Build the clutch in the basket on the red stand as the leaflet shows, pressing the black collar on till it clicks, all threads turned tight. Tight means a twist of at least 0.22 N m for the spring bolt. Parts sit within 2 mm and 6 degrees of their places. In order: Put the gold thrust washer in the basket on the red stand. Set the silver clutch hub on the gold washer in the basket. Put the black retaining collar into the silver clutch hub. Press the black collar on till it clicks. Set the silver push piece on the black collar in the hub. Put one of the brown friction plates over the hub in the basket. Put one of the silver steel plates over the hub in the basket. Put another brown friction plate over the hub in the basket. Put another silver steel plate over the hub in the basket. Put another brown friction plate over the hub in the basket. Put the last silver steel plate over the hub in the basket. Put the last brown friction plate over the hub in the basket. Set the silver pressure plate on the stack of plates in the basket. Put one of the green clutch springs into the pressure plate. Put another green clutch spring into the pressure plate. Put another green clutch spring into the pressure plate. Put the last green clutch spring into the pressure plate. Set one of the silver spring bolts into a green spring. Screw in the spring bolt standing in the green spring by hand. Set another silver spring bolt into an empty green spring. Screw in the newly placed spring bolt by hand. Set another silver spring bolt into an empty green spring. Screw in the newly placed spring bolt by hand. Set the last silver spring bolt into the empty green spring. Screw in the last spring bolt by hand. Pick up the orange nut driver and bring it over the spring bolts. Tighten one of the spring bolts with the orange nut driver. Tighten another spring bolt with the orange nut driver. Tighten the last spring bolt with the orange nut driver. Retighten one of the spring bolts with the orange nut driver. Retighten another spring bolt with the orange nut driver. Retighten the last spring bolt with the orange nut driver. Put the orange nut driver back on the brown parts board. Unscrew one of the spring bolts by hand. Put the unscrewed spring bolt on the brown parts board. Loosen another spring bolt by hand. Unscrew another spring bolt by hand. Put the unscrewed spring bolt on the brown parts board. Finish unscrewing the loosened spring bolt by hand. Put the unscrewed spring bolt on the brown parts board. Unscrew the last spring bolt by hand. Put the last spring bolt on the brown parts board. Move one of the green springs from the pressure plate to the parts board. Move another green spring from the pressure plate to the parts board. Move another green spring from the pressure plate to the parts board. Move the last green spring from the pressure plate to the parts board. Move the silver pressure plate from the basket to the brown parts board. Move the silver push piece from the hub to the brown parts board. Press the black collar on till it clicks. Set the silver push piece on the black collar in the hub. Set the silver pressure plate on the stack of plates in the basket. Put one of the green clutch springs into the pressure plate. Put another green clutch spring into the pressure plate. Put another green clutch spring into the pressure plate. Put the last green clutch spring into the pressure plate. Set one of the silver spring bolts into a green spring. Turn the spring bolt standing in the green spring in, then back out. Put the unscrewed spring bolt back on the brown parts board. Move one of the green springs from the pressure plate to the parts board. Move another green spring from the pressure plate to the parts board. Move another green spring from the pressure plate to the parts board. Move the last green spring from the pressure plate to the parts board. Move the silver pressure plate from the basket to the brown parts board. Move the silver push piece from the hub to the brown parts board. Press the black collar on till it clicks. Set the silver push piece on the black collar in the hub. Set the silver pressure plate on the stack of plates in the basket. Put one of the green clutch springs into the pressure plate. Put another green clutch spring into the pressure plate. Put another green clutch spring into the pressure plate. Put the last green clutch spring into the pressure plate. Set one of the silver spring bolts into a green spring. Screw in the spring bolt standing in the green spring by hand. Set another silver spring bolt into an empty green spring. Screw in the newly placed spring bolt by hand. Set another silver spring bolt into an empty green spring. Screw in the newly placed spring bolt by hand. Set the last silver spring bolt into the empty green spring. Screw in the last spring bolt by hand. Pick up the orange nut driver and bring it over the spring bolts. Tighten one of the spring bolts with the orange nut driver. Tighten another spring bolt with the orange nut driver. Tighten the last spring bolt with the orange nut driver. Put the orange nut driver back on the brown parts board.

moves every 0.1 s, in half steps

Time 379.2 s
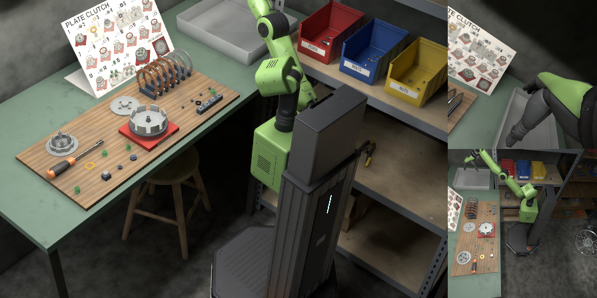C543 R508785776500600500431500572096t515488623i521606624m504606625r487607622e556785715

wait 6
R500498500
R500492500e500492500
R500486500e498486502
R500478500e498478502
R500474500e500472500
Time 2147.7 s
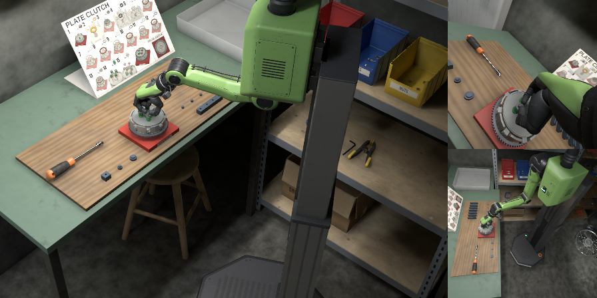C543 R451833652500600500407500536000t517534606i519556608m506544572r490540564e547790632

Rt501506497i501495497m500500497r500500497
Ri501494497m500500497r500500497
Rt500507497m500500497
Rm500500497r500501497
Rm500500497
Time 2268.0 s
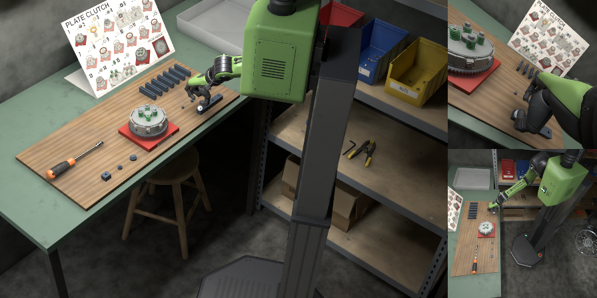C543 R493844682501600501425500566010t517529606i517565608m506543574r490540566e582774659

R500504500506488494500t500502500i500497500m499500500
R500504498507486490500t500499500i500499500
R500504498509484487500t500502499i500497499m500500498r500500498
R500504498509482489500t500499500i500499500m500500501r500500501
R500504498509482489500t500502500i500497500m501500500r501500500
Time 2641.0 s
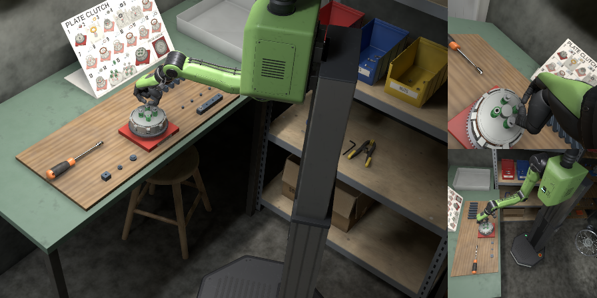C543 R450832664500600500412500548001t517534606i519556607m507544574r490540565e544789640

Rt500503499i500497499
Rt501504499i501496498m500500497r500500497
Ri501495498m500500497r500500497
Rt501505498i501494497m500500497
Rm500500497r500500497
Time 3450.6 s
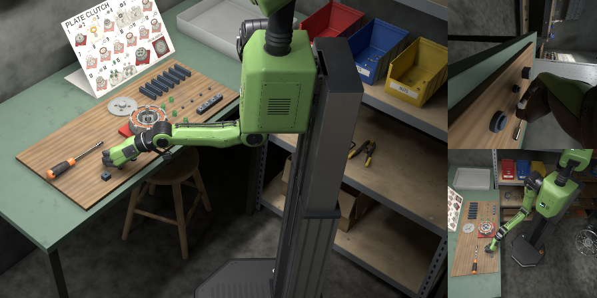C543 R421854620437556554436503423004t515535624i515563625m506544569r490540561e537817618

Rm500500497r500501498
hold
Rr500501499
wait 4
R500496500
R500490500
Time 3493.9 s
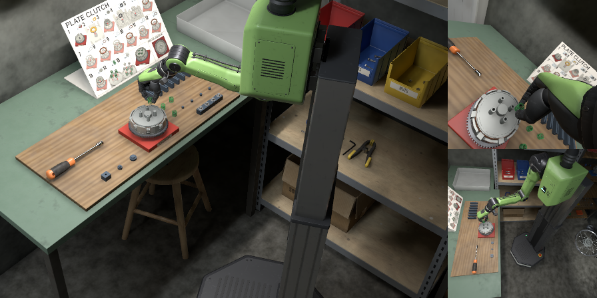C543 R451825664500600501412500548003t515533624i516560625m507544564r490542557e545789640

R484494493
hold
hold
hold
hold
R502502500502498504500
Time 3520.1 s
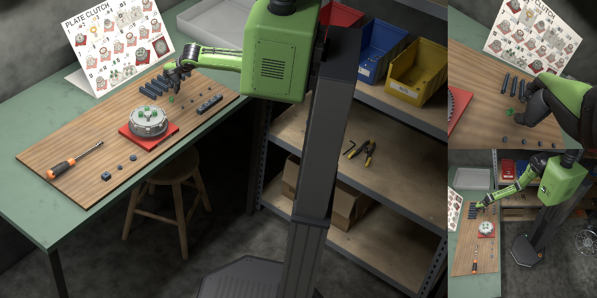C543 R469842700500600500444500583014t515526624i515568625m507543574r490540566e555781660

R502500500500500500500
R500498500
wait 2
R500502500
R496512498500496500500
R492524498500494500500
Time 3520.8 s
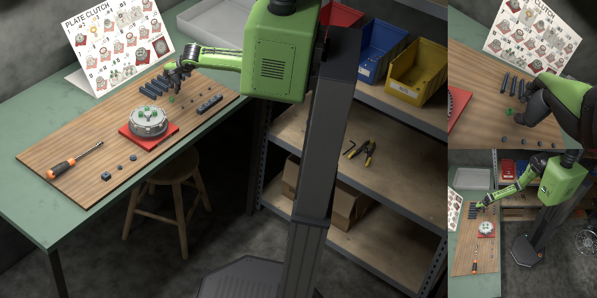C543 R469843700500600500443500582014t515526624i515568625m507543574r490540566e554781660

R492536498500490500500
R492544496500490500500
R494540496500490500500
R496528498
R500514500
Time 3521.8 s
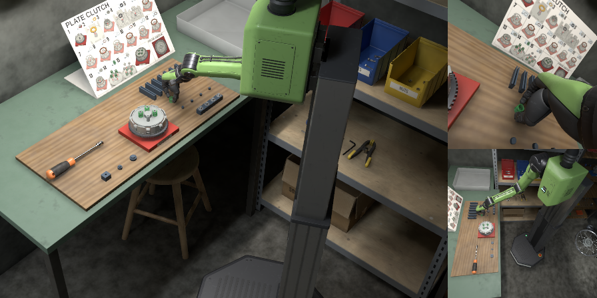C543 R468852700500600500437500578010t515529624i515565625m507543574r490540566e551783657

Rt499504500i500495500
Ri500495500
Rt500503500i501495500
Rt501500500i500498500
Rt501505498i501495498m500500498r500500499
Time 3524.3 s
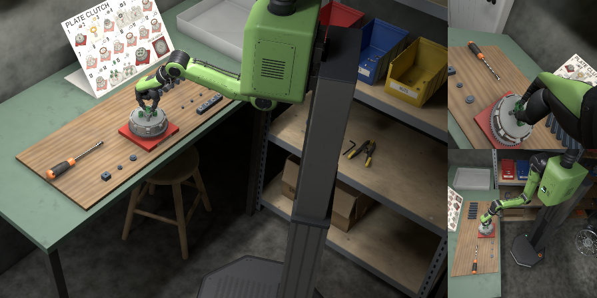C543 R452825651500600500406500535005t515532624i516560626m507544568r490541560e546790631

R500500498
hold
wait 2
R500504498500498504500
R500506498502496508500
R502508498505496512500
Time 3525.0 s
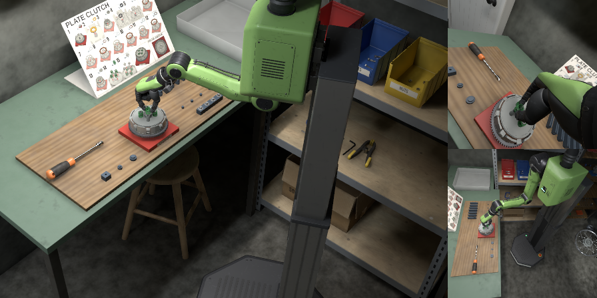C543 R452825651498600501406498534005t515532624i516560626m507544568r490541560e547790630

R504508498505496514500
R506508498507494514500
R506506498507494514500
R506506496507494516500
R506506496505496514500
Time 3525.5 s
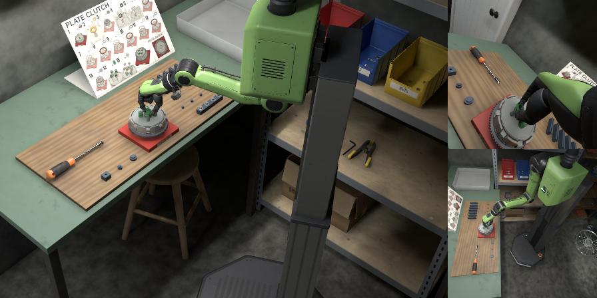C543 R452827650485599506406484529005t515532624i516560626m507544568r490541560e555790629

R504508496503498510500
R502510498502498506500
R498508500
R494504502500500498500
R492502502498502496500
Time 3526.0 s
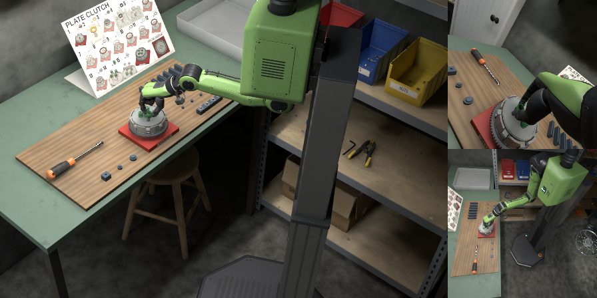C543 R452829650481598507406479527005t515532624i516560625m507544568r490541560e557790628

R494502502498502494500
R496502500498502492500
R496500500496502492500
R496500502495504490500
R496500502495504488500
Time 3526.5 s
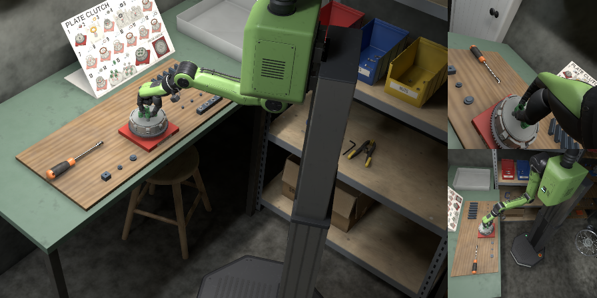C543 R451829650487599505406487530005t515532624i516560626m507544568r490541560e553791629

R496502502495504486500
R496502500495504486500
R496504500495504488500
R498506500495504488500
R500510500
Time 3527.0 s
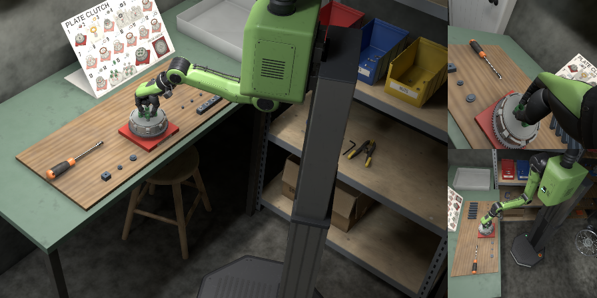C543 R451830651499600501406499534005t515532624i516560626m507544568r490541560e547791630

R500514500
hold
hold
hold
hold
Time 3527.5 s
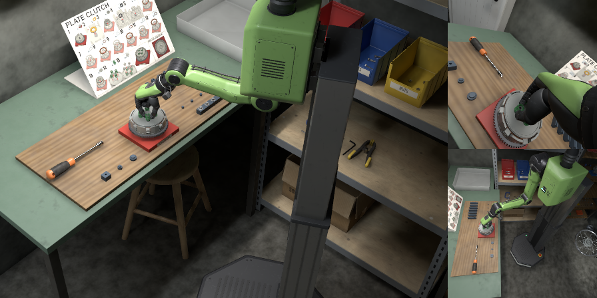C543 R451832651500600500406500534005t515532624i515560626m507544568r490541560e546791630

hold
Rt500502500i500498500
Rt500501500i500500501
Rt500498500i500501500
Rt500497500i500502499
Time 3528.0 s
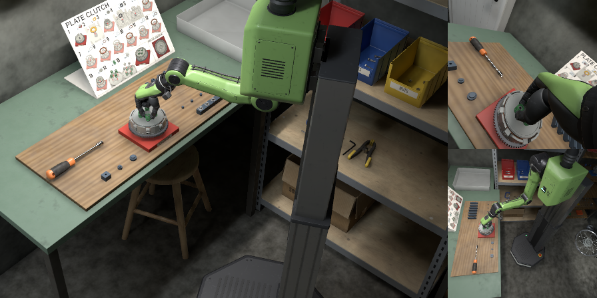C543 R451832651500600500406500534006t515531624i515561626m507544568r490541560e546791630

hold
hold
Rt500501500i499502500m500500502r500499503
Rt500501500m500499503r500499504
R500496500m499500505r500499505
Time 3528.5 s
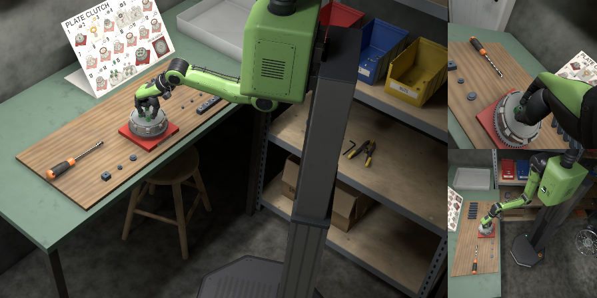C543 R451832651500600500406500534009t515529624i515564625m507543570r490540562e546791630

R500488500i500501500m499499503r500500503
R500478500m500500502r500500502
R500466498m500500502
R500464498m500501501
R500468500
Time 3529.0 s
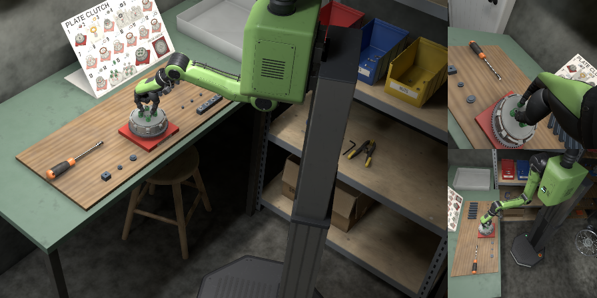C543 R451826650500600500406500534009t515530624i515565625m506543574r490540566e546790630

R502482500
R500492500
hold
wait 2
Rt500498500i499502500
Rt500490502i499512502
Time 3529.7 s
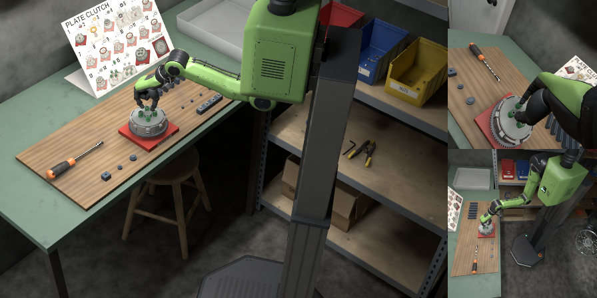C543 R451823651500600501406500534010t515529624i515565625m506544574r490540566e545790630

Rt500476502i499526502
Rt501466500i500534499
Rt501469497i501528496
hold
hold
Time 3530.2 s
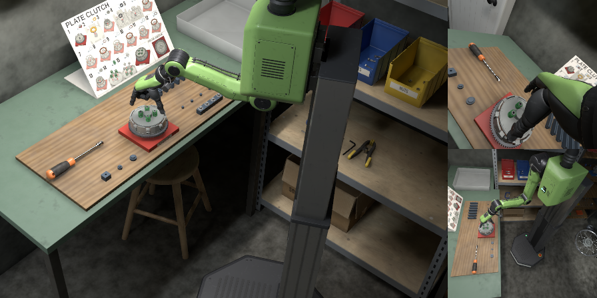C543 R451823651500600500406500534068t515491624i515604624m506544574r490540566e545790630

hold
hold
R510506507500504500500t500508501i500492501
R523512519500508500500t500511501i500488501
R544522534500514500500t500513501i500488501
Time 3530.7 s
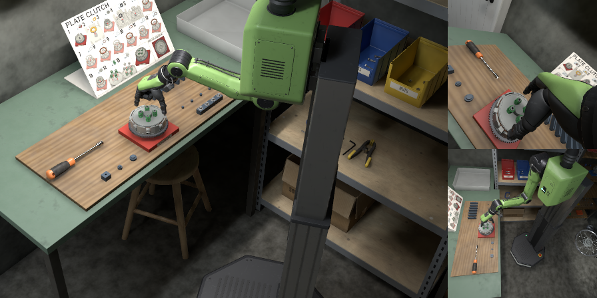C543 R454825653500600500407500538056t516498624i515594627m506544574r490540566e547790632

R559530547502518500500t500510496i500493498
R573536558502522500500t500511490i500491489
R580538564502524500500t500513483i500489483
R582538566500524500500t500510486i501490485
R582538566500522500500t501511491i502490492
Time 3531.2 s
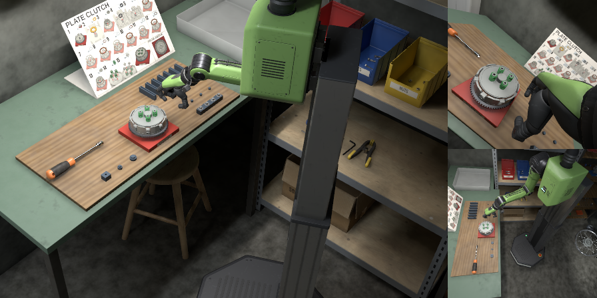C543 R473834668500600501417499555030t516516608i516578609m506544574r490540566e566786644

R584536565500522500500t501510497i502490498
R582532566500522500500t501512499i501489499
R578528564500520500500i501489500
R569526556498518500500i500495500
R553520543498514500500t501503500i501495500
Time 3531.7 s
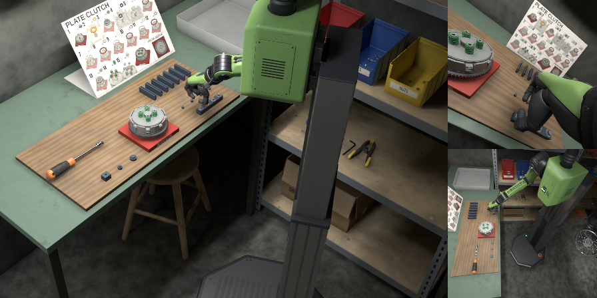C543 R493842683500600500428500569009t517529607i518564608m506544574r490540566e582775658

R534510528500508500500t500498500i500498499
R515504515500504500500t500497499i501495498m500500498r500500498
Rt500502500i500499500m500500501r500500501
Rm500500501r500500501
Rt500504500
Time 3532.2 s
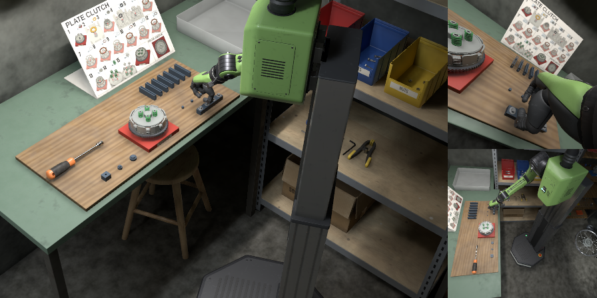C543 R496843686500600500430500571006t517531607i518561608m506543574r490540566e584772661

Rt500500499i500499499
Rt500502498i500496498m500500497r500500497
Rt500501500i500501500m500500501r500501500
Ri500501501m500500501r500500501
hold
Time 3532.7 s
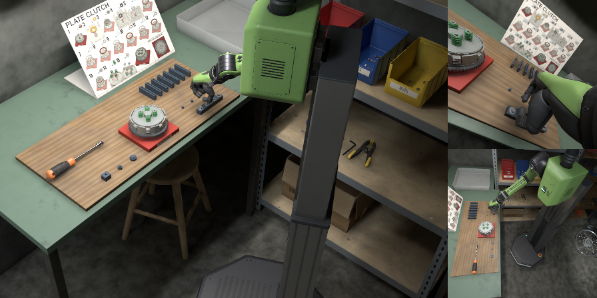C543 R496843686500600500430500571004t517533606i518561608m506543574r490540566e584772661

hold
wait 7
R498510498500498498500
R496524498500494498500
R494536498500492500500
R496540496500492500500
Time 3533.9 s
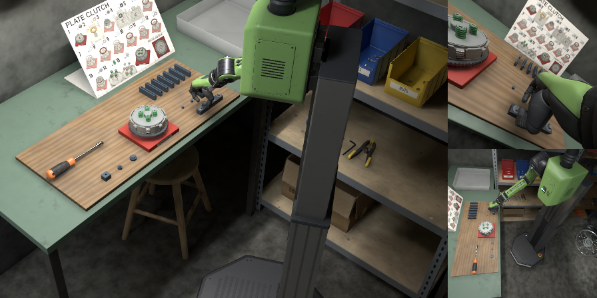C543 R495849685500600500427500568004t517533606i518561608m506543574r490540566e583774659

R496534498500494500500
R498524498500496500500
R500512500
hold
hold
Rt500504500i500496500
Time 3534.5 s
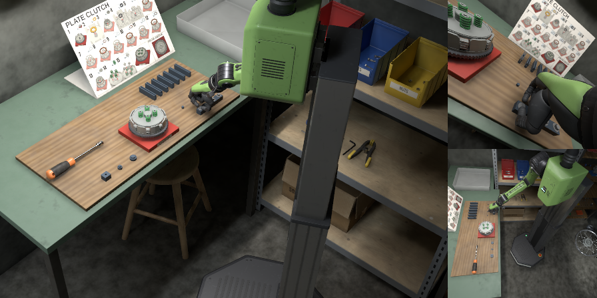C543 R495853685500600500425500566004t517533606i518561608m506543574r490540566e581776656

Rt500505500i500495500
Rt500504500i500495500
Rt500497500i501495500
Rt500499499i500498499r500500499
Rt501502498i501497497m500500498r500500498
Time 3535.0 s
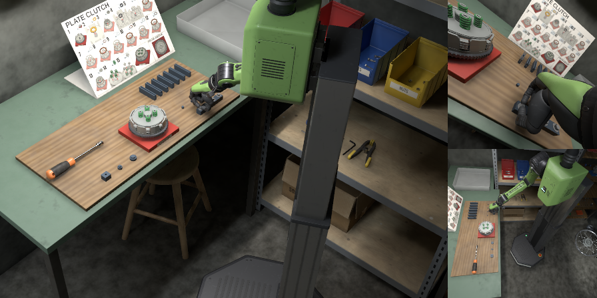C543 R495853685500600500425500566000t517534606i519556608m506543574r490540566e581776656

Ri501497497m500500497r500500497
Rt501505498i501495497m500500497r500500497
Rm500500497r500500497
Rt500506498i501494498m500500497r500500497
Rm500500497r500500497
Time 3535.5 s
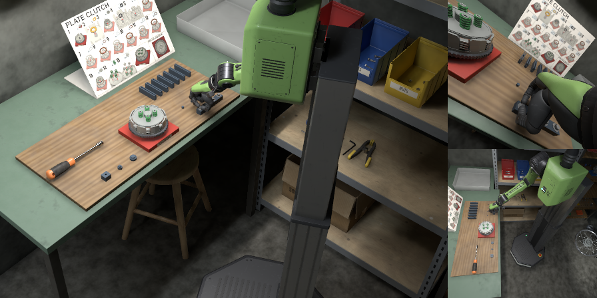C543 R495853685500600500425500566000t518535606i519556608m506544569r490540561e581776656

Rt500506497i501494497m500500497r500500497
Rm500500497r500501497
hold
Rm500500497r500501498
R500500500
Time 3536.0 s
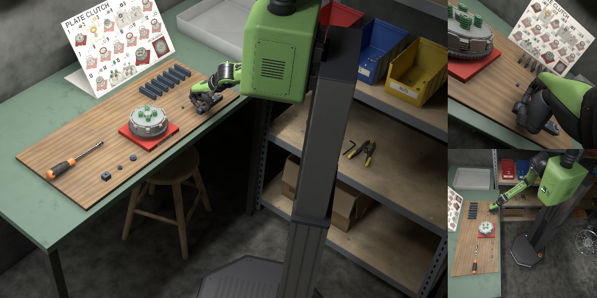C543 R495853685500600500425500566000t518535606i519556608m506544565r490541557e581776656

R500492500
R500480500500502500500m500501498r500501499
R498472498500504500500
R494470496500504500500
R483468487
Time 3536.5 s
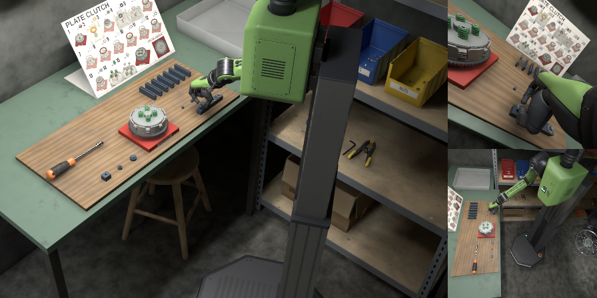C543 R494847685500600500427500568000t517535606i519556608m506545563r490542556e582775658

R469468476
R446468461500494498500
R429466448500490498500
R419462440498488498500
R416460439496488498500
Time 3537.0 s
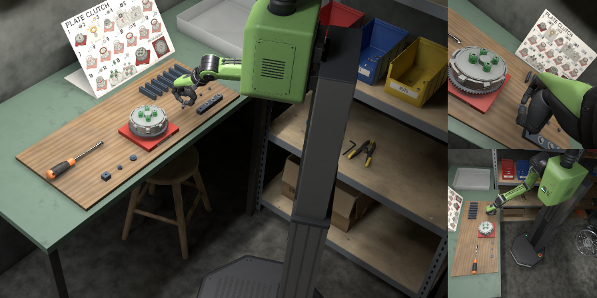C543 R478838673501600499422502563000t517535606i519556608m506545563r490542556e572782651

R417460441496486498500
R419458440494486498500
R423460444494486498500
R431462452494486498500
R450472463496490498500
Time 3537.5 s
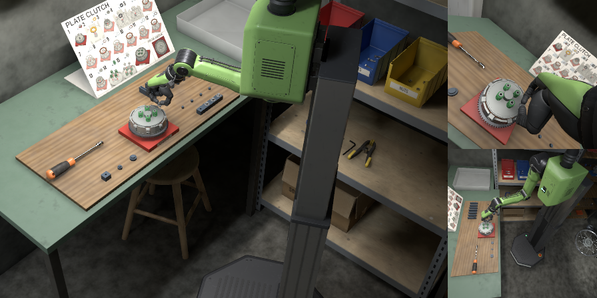C543 R459828660503600495415506553000t517535606i519556608m506545563r490542556e552789639

R467480476496494498500
R485490487498496500500
hold
hold
hold
hold
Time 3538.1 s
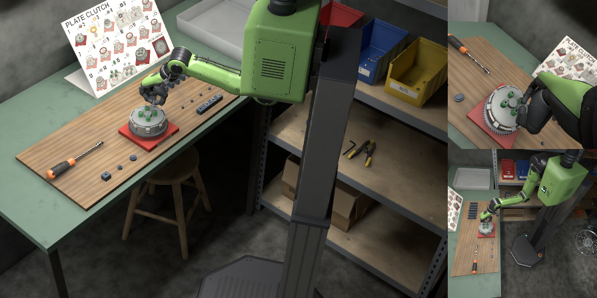C543 R456826657504600494414506551000t517535606i519556608m506545563r490542556e547790637

R500504500502498502500
R500506500504494506500
R500508500507490510500
R500508500509488512500
R502510500511486513500
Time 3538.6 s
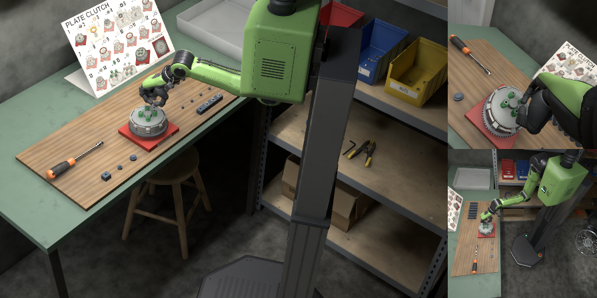C543 R456828658498600498411499546000t517535606i519556608m506545563r490542556e551790636

R500508500511486513500
R502508498511486513500
R502506498511486513500
R504506498511488513500
R504502498511488513500
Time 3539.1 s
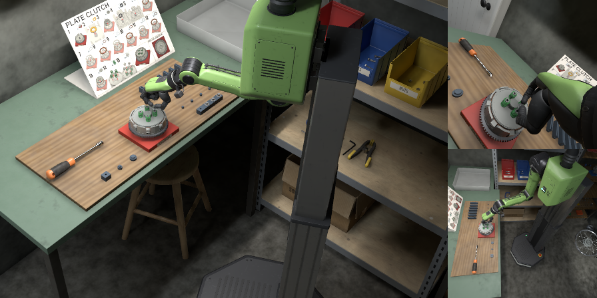C543 R456830658486599508407485534000t517535606i519556608m506545563r490542556e558789635

R504504496509490512500
R502506498506494508500
R502508498
R502506498
R504504496500500500500
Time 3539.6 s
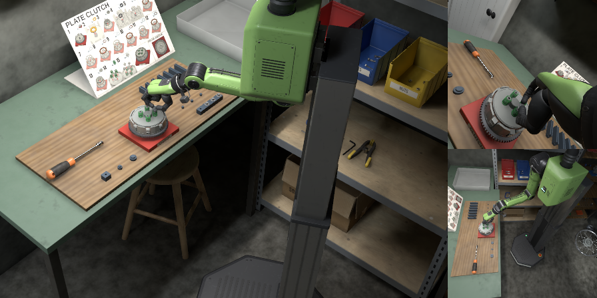C543 R456831657480597511407478528000t517535606i519556608m506545563r490542556e561789634

R504502496
R504500498498502496500
R502500500496504494500
R498502502494506492500
R496502502491510488500
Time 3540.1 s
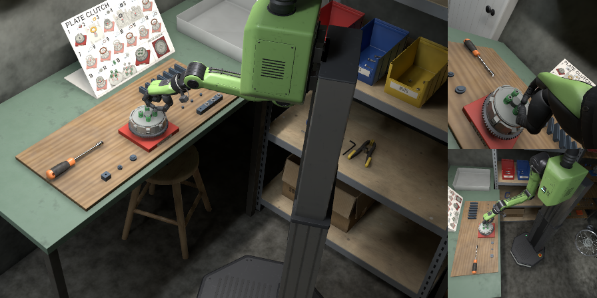C543 R457831657484598509407482531000t517535606i519556608m506545563r490542556e560789634

R496500502489510487500
R498498502491510488500
R496500502491510488500
R496502502491510486500
R496502502491512486500
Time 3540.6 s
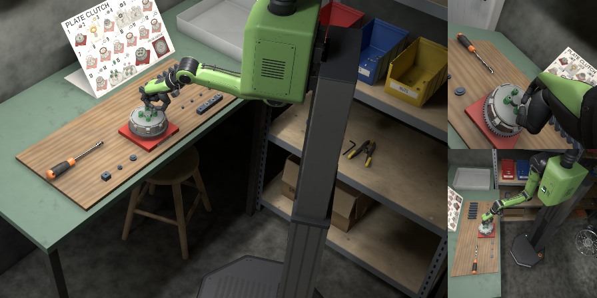C543 R457832657495600502409495541000t517535606i519556608m506545563r490542556e554790635

R496500502491510486500t501507496i501495498r500501499
R496498502493508490500
R498498500496506492500
R500500500
R500500500498502498500
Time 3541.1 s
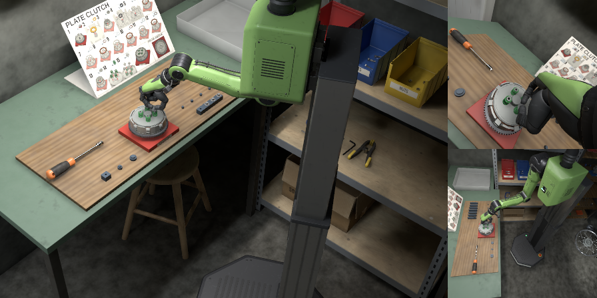C543 R456832657503600497412505547000t517535606i519556608m506545563r490543555e549790636

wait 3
Rt500504498i500497498
Rt500501500i500499500
Rt500498500i500502500
Rt500497501i500503500
Rt500495500i500505500
Rt500497500i499506500m500499505r500498504
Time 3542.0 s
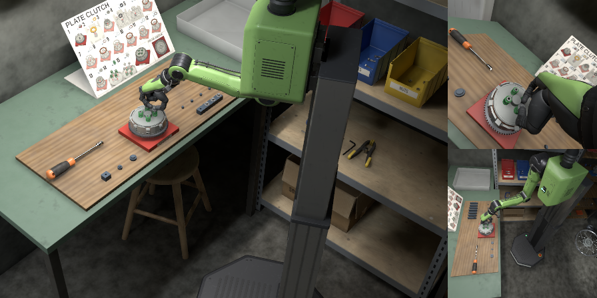C543 R456832657504600496412505547004t517533607i519559608m506545563r490543555e549790636

Rm500498507r500497506
Ri499502499m500499509r500497507
Rm500500506r500499506
Rm500501504r500500505
R500500502502498502500
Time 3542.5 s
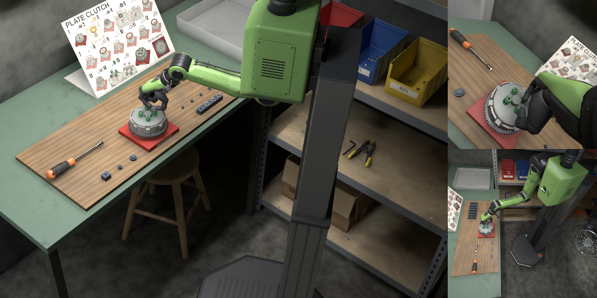C543 R456832657504600496412505547007t517531606i518563608m507543573r490540564e549790636

Rm500500502
R502502500502496502500
R502500500502496502500
R502500502502498504500
R500500502502498504500
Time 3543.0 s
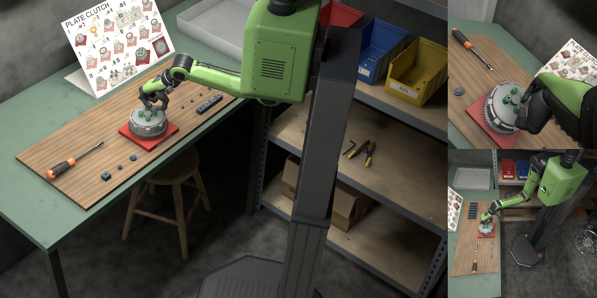C543 R457832658502600498411502545007t517531606i518563608m507543574r490540566e550790636

R500500502502498502500
R500500500502498502500
hold
hold
R500500500
hold
